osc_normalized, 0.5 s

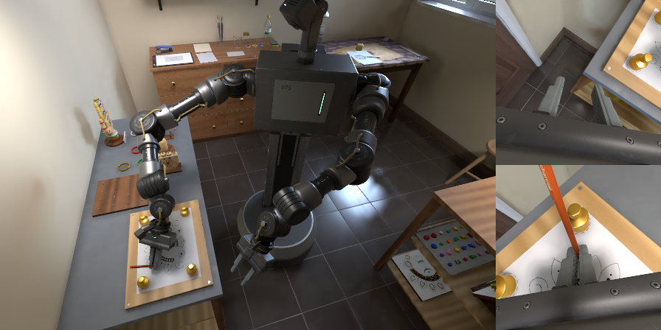R 659 -460 36, 64 -9 -76, -15 -99 0, 5. L 682 -160 99, 42 -42 -80, -71 -70 0, 42. Base. Camera 989 -110 883, -71 -7 -70, -12 99 1

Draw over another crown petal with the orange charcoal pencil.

[-0.122, 0.028, 0.000, 0.000, 0.000, 0.000, 1.00, 0.000, 0.000, 0.000, 0.000, 0.000, 0.000, 0.24, 0.000, 0.000, 0.000]
